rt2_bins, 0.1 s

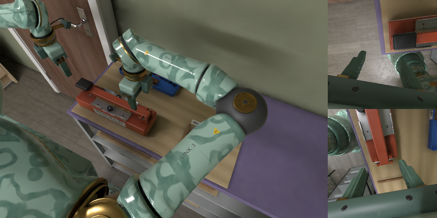R 408 -88 200, 0 0 -100, 100 -1 0, 66. L 400 233 199, -1 0 -100, -35 -94 0, 66. Base. Camera 101 -322 739, 48 23 -85, 44 -90 1

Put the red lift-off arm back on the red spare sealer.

1 128 128 128 128 128 128 103 128 128 128 128 128 128 102 128 128 128
